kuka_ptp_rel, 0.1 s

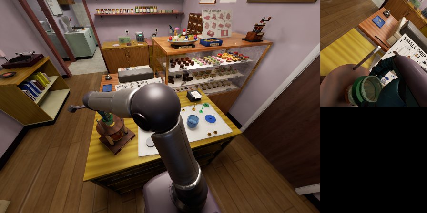R joints -39 24 0 89 -31 39 54, 535 317 275, 0 0 -100, 100 8 0, 44, tips 15 15 124, 24 75 125, 6 74 125, -10 43 56, -22 42 51. Torso joints 705. Base. Camera 20 131 774, 68 -22 -70, -30 -95 0

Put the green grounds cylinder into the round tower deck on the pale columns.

PTP_REL {A1 -0.11, A2 0.12, A3 -0.06, A4 0.07, A5 -0.11, A6 -0.14, A7 0.20}
GRIP(29.2)
